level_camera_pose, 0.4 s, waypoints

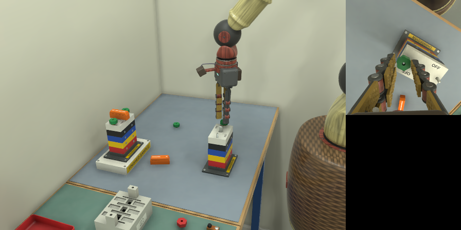R 146 535 1044, -1 100 2, 17 3 -99, 27. Camera 705, -2 45 89, 100 5 0
R537634511499600502517503401027

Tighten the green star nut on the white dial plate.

R537632511498600503579503438038
